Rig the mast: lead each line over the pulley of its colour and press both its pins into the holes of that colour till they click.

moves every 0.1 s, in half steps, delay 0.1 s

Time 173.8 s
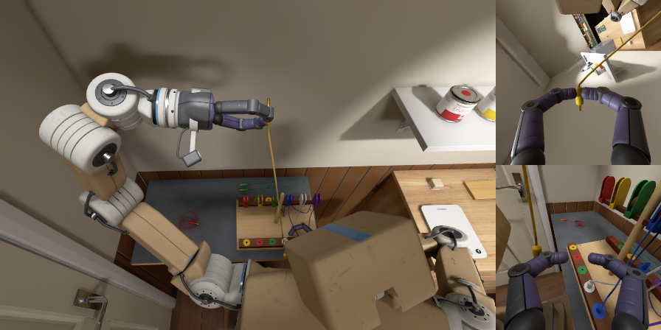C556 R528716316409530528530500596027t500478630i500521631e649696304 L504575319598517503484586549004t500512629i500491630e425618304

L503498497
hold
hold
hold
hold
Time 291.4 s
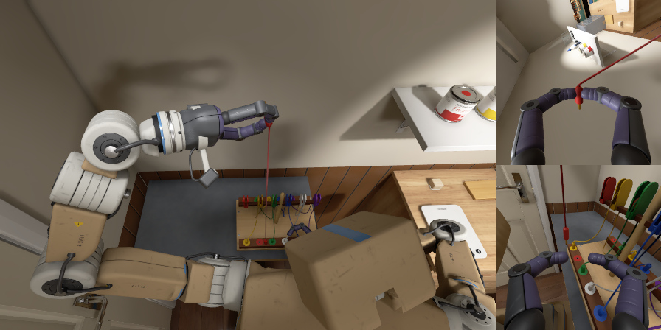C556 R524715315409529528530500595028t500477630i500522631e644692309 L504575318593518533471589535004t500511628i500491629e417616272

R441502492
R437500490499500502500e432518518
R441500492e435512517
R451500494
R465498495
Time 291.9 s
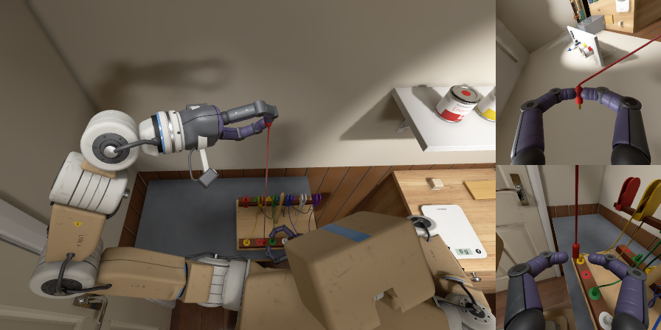C556 R508716314409529528530500595028t500477630i500522631e628696314 L504575318593518533471589535004t500511628i500491629e417616272

R483496495
R494498498
hold
hold
hold
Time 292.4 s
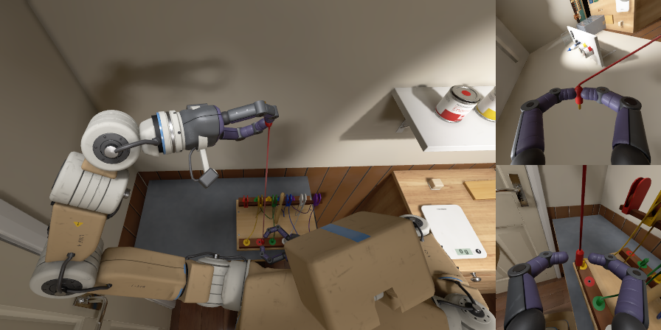C556 R506716314409529528530500595028t500477630i500522631e626697314 L504575318593518533471589535004t500511628i500491629e417616272

hold
hold
hold
hold
hold
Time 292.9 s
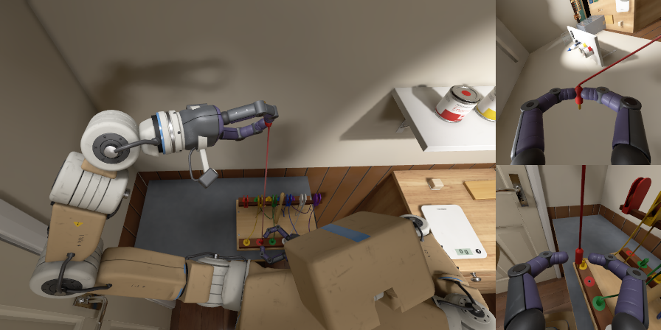C556 R506716314409529528530500595028t500477630i500522631e626697314 L504575318593518533471589535004t500511628i500491629e417616272

hold
hold
hold
Lt500484490i500527478
hold
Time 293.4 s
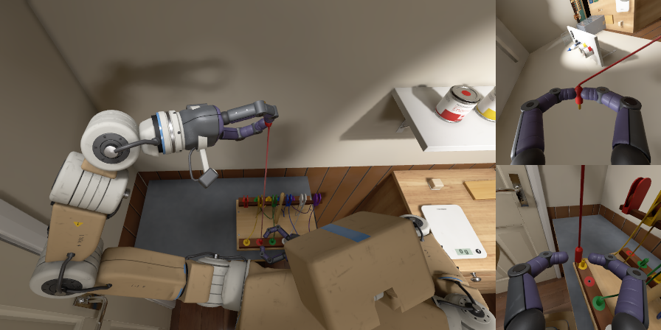C556 R506716314409529528530500595028t500477630i500522631e626697314 L504575318593518533471589535004t500511628i500491629e417616272

hold
hold
hold
hold
hold
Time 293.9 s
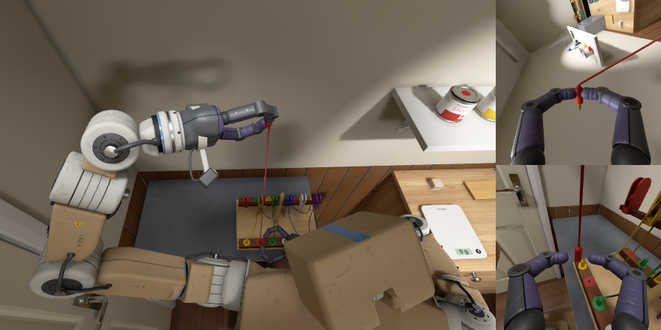C556 R506716314409529528530500595028t500477630i500522631e626697314 L504575318593518533471589535004t500511629i500491629e417616272

hold
R494500500
R486500503
R483500504
R486500503
R493500502
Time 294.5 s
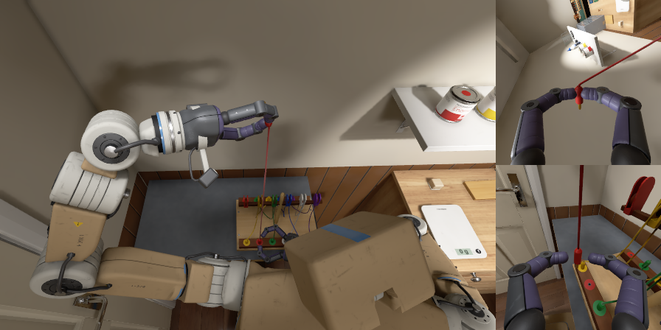C556 R503717315409529528530500595028t500477630i500522631e623697315 L504575319593518533471589535004t500511629i500491629e417616272

hold
hold
hold
R499496497t500505500i500495500
hold
R499496497i500495500
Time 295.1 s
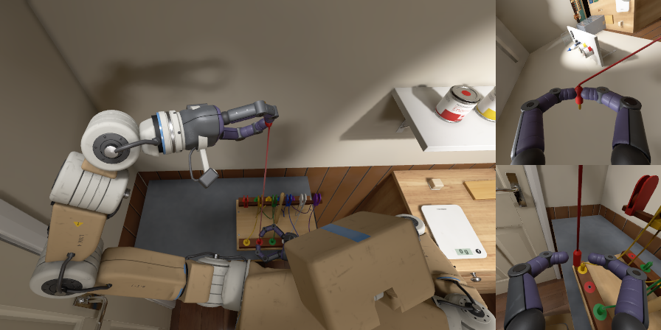C556 R502717315409529528530500595023t500480630i500520631e622697315 L504575318593518533471589535004t500511629i500491629e417616272

Rt500503500i500495500
Ri500495500
Rt500503500i500495500
Rt500503500i500495500
Rt500504500i500495500
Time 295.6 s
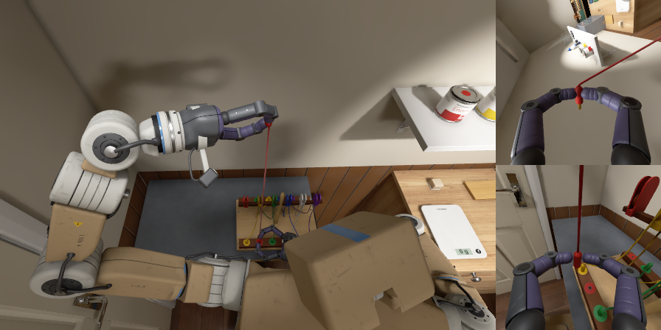C556 R502717315409529528530500595011t500485630i500512631e622697315 L504575318593518533471589535004t500511629i500491629e417616272

Rt500500499i500499499
Rt500506495i500489492
Rt500513490i500479483
Rt500518488i500473479
Ri500475482
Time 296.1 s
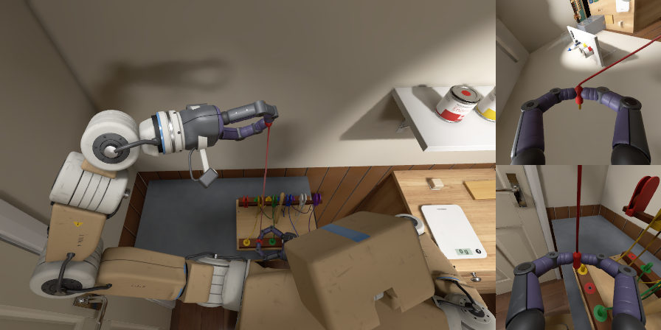C556 R502717315409529528530500595005t500487628i500509628e622697315 L504575318593518533471589535004t500511629i500491629e417616272

Rt500518489
Ri500475483
Ri500475482
hold
L503500497
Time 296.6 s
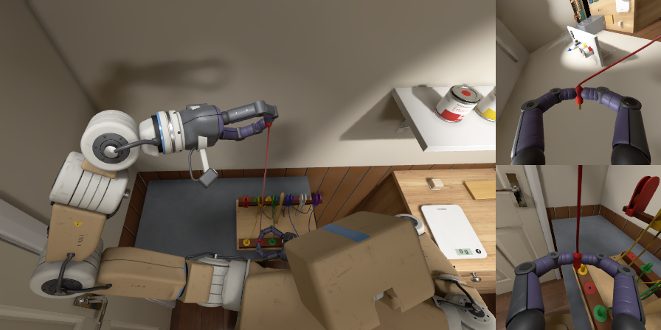C556 R502717315409529528530500595005t500488629i500509629e622697315 L504575318593518533471589535004t500511629i500491629e417616272

L502514501
R503500499 L502530507503502499500
R503510510501506498500 L499546514506502496500
R503522520500512500500 L497558523508502497500
R504536527502516501500e495532481 L496562531508504497500
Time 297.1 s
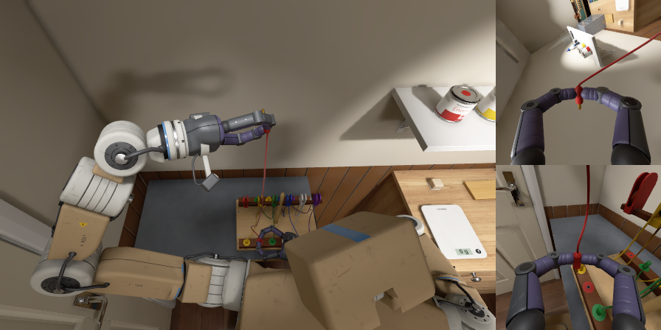C556 R502719318410529532533500594005t500488629i500509629e621700313 L504585322593515533473588538004t500511629i500491629e412624274

R506546528502516501500e494536476 L498562538508504497500
R506552524500512500500e496534477 L498556538508504497500
R506552517e497530480 L498550533508502497500
R505544509e498522484 L499538525505502498500
R504530501502502501500e497514490 L500524517
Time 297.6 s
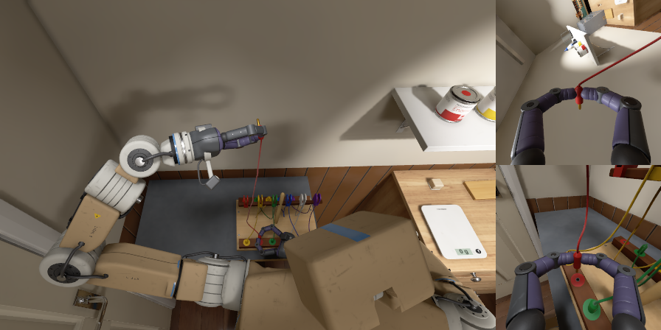C556 R503732324413529539541500591005t500488629i500509629e621707308 L502599332595509530478587544004t500511629i500491629e406635280

R503514499 L502510507502500501500
R501504498t500518488i500473480 L502502501
hold
hold
hold
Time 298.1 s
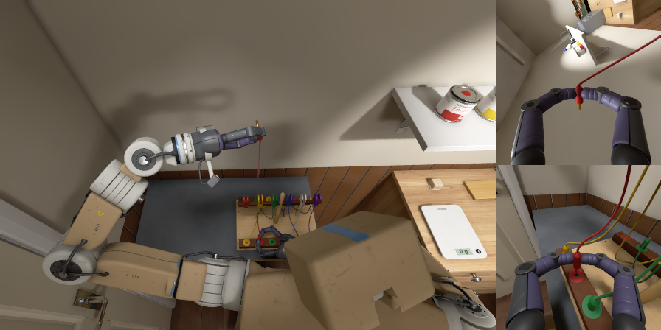C556 R503735324413529540542500591005t500488629i500509629e621708307 L502601333595509530477586545004t500511629i500491629e406636281

hold
hold
hold
hold
hold
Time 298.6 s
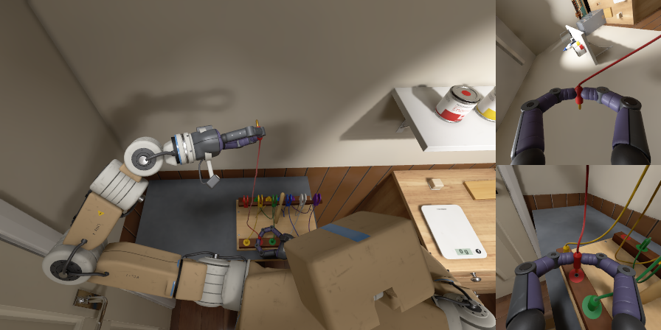C556 R503734324413529540542500591005t500488629i500509629e621708307 L502601333595509530477586545004t500511629i500491629e406636281

hold
hold
hold
hold
R501502496
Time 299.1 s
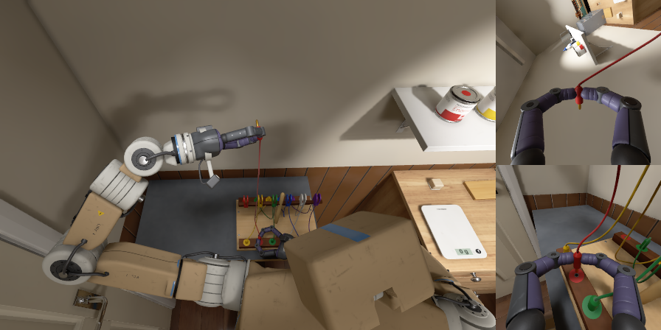C556 R503735324413529540542500591005t500488629i500509629e621708307 L502601333595509530477586545004t500511629i500491629e406636281

R501508496
R501510496
R501508496
R501506498
R503504499
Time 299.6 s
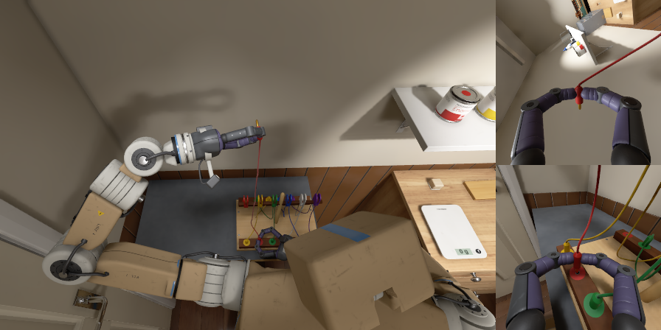C556 R503737324413529540542500591005t500488629i500509629e620710306 L502601333595509530477586545004t500511629i500491629e406636281

R503502497
R506502496
R506502496
R506504496
R504506495
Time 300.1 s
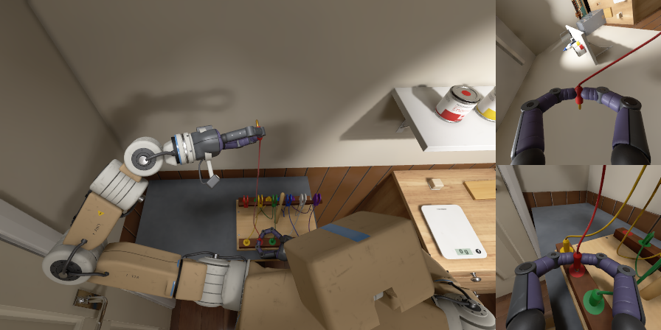C556 R504738324413529540542500591005t500488629i500509629e621710306 L502601333595509530477586545004t500511629i500491629e406636281

R501508496
R501512496
R503516497
R503518497
R503520497
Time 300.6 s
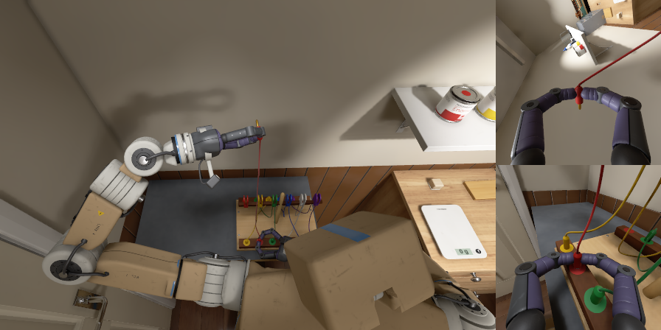C556 R504740324413528540542500591005t500488629i500509629e621712305 L502601333595509530477586545004t500511629i500491629e406636281

R503520497
R503520497
hold
hold
R503508497
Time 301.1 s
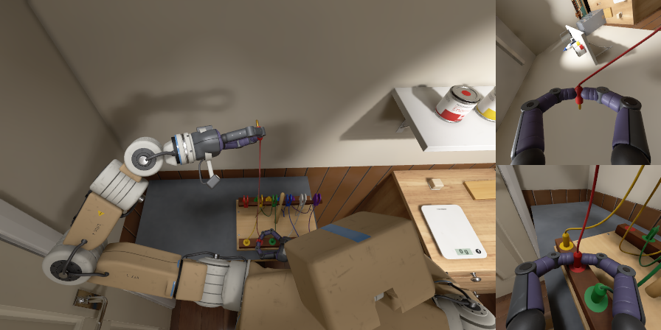C556 R504741324413528540542500591005t500488629i500509629e621712304 L502601333595509530477586545004t500511629i500491629e406636281

R503502497
hold
R503502497500500500500
hold
hold
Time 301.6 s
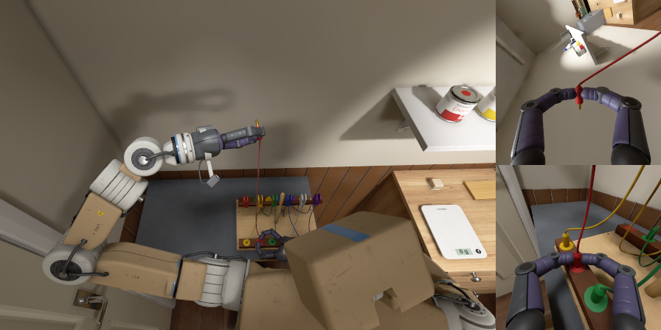C556 R504741324413528540542500591005t500488629i500509629e621712304 L502601333595509530477586545004t500511629i500491629e406636281

hold
hold
hold
hold
hold
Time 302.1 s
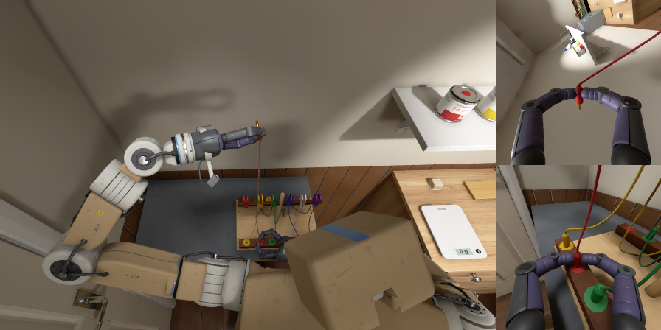C556 R504741324413528540542500591005t500488629i500509629e621712304 L502601333595509530477586545004t500511629i500491629e406636281

hold
hold
R501498496t500517488e498494506 L490500513
R501496498t500511493i500482488 L476502534
R501496498t500498500i500499498 L463504554
Rt500490502i500511501 L456504567
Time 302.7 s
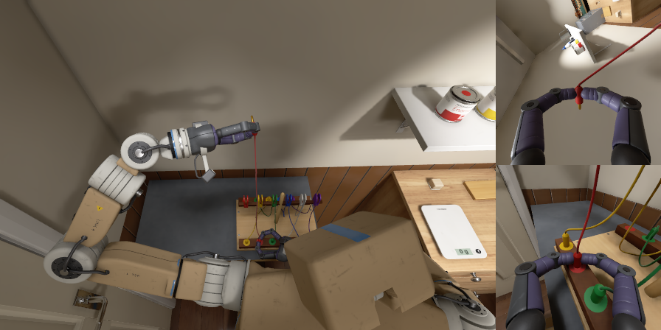C556 R504741324413529540542500591006t500487629i500510629e621711305 L498601340595509530477586545004t500511629i500491629e406637283

Rt500490503i500513502 L452506573
R501494496t500492501i500513502 L451510575
R512482492t500498499i500505501 L451514575
R524466488 L451518575
R536448484i500499500 L452524571
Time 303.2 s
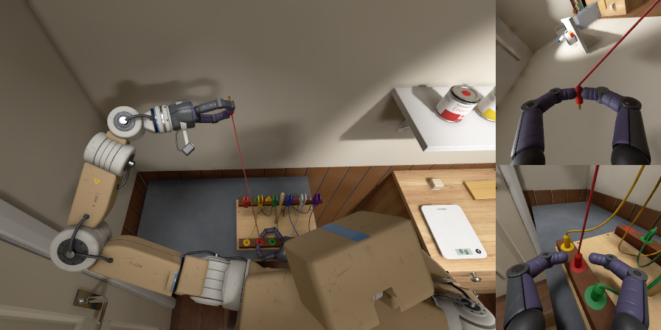C556 R507737323413529540542500591028t500478630i500522631e623711305 L483606362595509530477586545004t500512629i500491629e408635288

R543436478500498500500e542468514 L454528572
R547428478e546458520 L454532572
R549430480500496500500e548452519 L459536570
R562442486500496500500e564454508 L471542573
R577462490500496500500e579454495 L489550567498498499500
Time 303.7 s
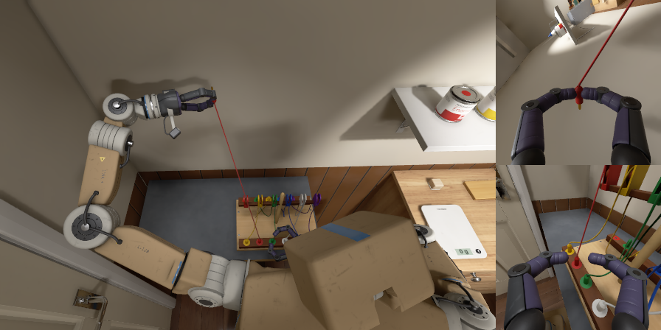C556 R518722319412529538540500592027t500478630i500522631e636701308 L473615380595509530477586545004t500512629i500491629e411635299

R587480491500496500500e589454481 L510576540485498500500
R588490494499494502500 L526598510467494502500
R590494495 L533612492449484504500
R591496493500496500500 L536614486438472505500
R592496496500496500500 L534612485431460505500
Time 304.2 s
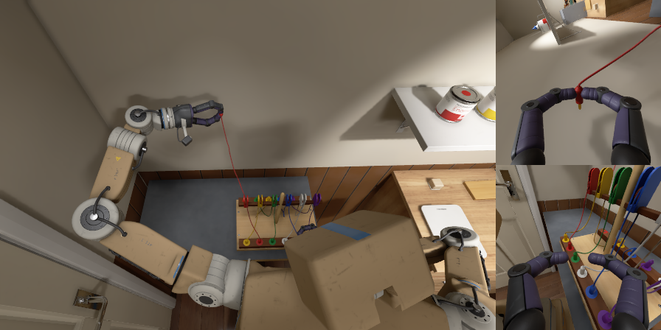C556 R544719317411529535536500593027t500478630i500522631e660690299 L479644385590524537473596505004t500512629i500491629e409638298

R591498497500494500500 L531602487434452500500
R589498497500494500500e568444430 L525586486445448487500
R591496497e562444425 L520576487455444472500
R589496497500496500500 L516558487469446460500
R588496496500494500500 L511544487478452453500
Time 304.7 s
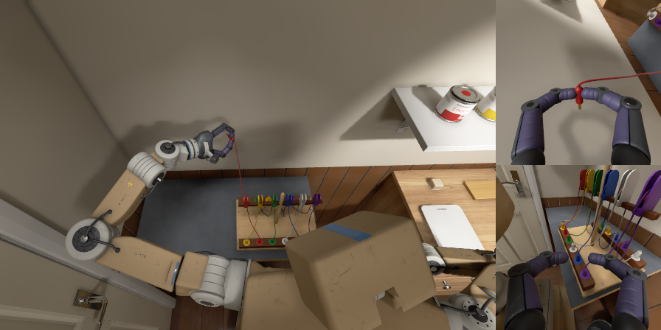C556 R564718317410529532533500594027t500478630i500522631e678677279 L484663383575528560499591460004t500512629i500491629e403654292

R585496497 L508530490489464442500
R576498498500496500500 L505522493497482432500
R561498498 L502526494496508429500
R544498498501496498500 L504540495488530433500
R522498500 L509564488467538453500t500482488i500527479
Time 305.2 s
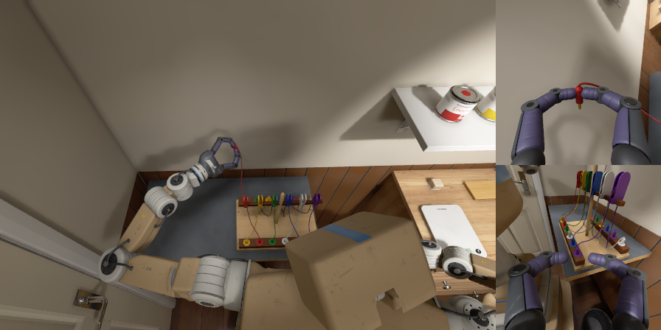C556 R582718316409529529530500595027t500478630i500522631e684670262 L486671381577492564549571450004t500512629i500491629e408692288

L514586482445538470500
L517602474430532481500
L519612469424524485500e502500505
L518616466428512487500e506510496
L518620464437506486500e511526489
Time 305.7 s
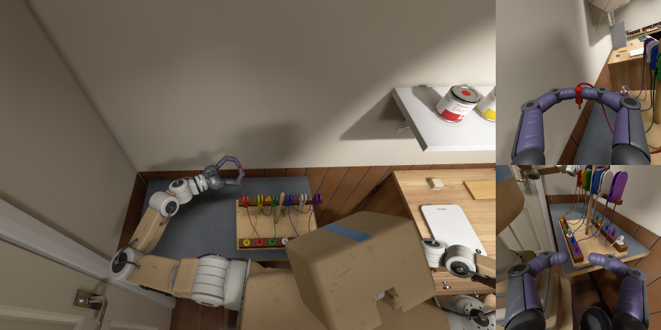C556 R583718317409529528529500596027t500478630i500522631e684670262 L490699375589505545543519412004t500511629i500490630e410695288

L518620466461502489500
L516616470485500494500
L514602475
L509586482
L504564491502500501500
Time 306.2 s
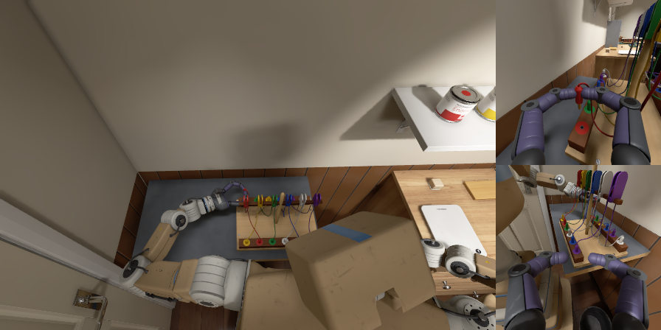C556 R583718317409530528529500596027t500478630i500522631e684670262 L494727368590507543543500410004t500511629i500490630e415706284

L501544496
L501522498
hold
hold
hold
hold
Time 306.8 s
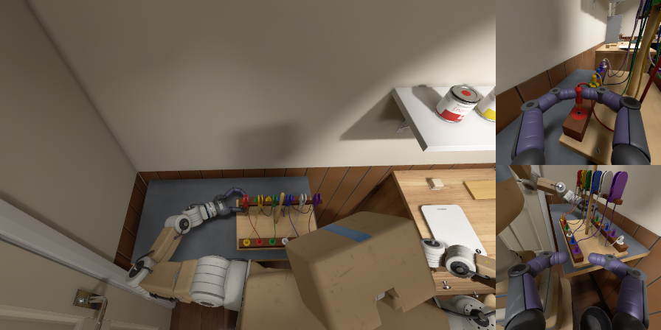C556 R583718317409529528529500596027t500478630i500522631e684670262 L494734368590507543543501410004t500511629i500490630e417708284

hold
L498496499
hold
L498496499
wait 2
L500504500
L500510500
L499512497
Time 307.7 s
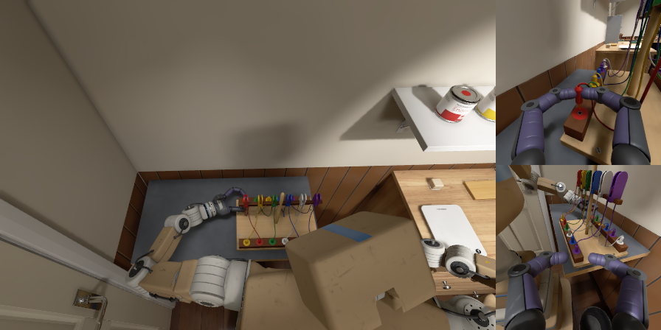C556 R583718317409529528529500596027t500478630i500522631e684670262 L494734368590507543543501410004t500511629i500490630e417709285

L499510497
L499510497
L499508497
L499510497
L498512499
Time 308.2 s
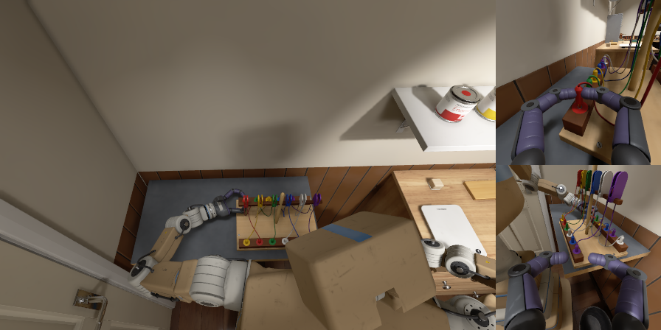C556 R583718316409529528529500596027t500478630i500522631e684670262 L494737368590507543543501410004t500511629i500490630e418710285

L498514499
R499498497 L499516497
L499518497
L497522497
L497524497
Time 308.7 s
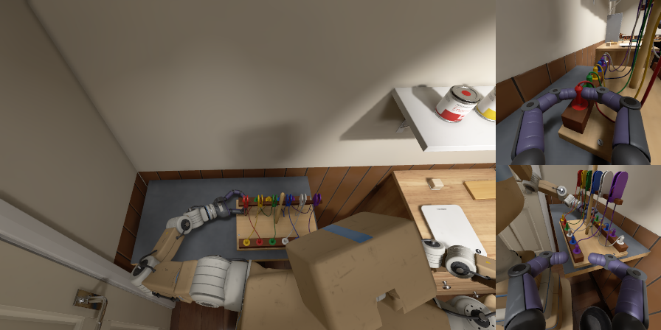C556 R583718316409529528529500596027t500478630i500522631e684670262 L494739368590506543543501410004t500511629i500491630e419711286

L497522497
L498516499
L498514499
L498508499
L498502499
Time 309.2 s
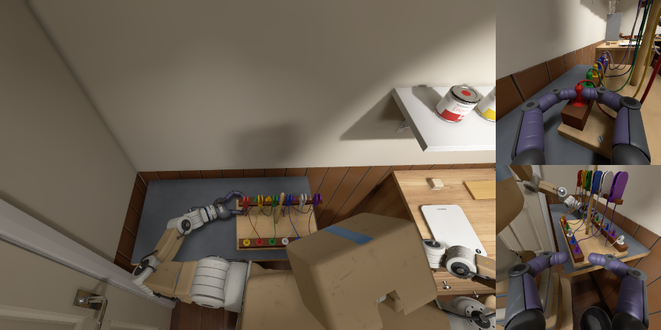C556 R583718316409529528529500596027t500478630i500522631e684670262 L494741368590506543543502410004t500511629i500491630e420711286

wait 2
L499502497
hold
Lt500486491i500522485
L499498497t500495497i500509496
L501496498t500501500i500499500
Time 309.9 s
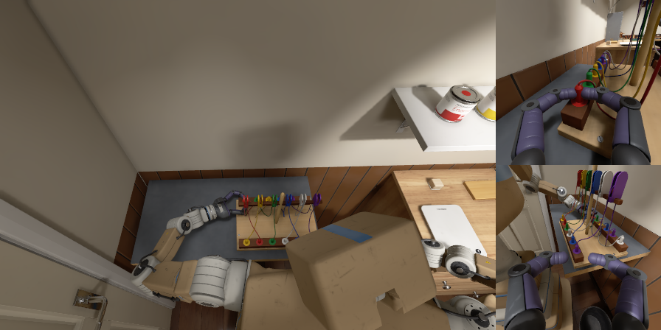C556 R583718316409529528529500596027t500478630i500522631e684670262 L494740368590507543543501410004t500512629i500490630e419711285

L501496498t500503500i500497500
R501498498 Lt500505500i500496500
Lt500511501i500488500
L499496497
L486494492t500504500i500493500
